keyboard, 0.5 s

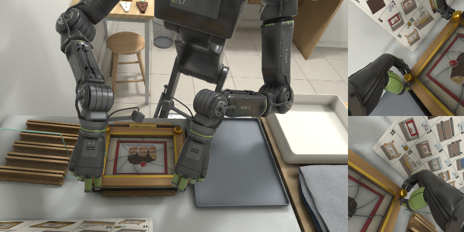R -158 594 293, -16 99 0, 4 1 -100, 23, tips 16 28 124, 24 67 126, 6 65 125, -9 40 61, -21 40 55. L 75 594 304, 0 100 0, 32 0 95, 23, tips 14 -28 124, 24 -66 125, 6 -68 125, -10 -40 59, -22 -40 53. Base. Camera 1452, 7 75 66, 100 -9 0

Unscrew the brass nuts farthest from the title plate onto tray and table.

R> d2 r1 w1 i1 e52 x22 thumb 1 12 -3 index -2 -7 -2 middle 0 -4 -2 ring 0 0 -4 little 1 1 -4 L> d1 r2 s1 k1 e52 x21 thumb 1 -12 -3 index -1 5 -2 middle 0 6 -1 ring 0 -1 -3 little 1 -1 -3
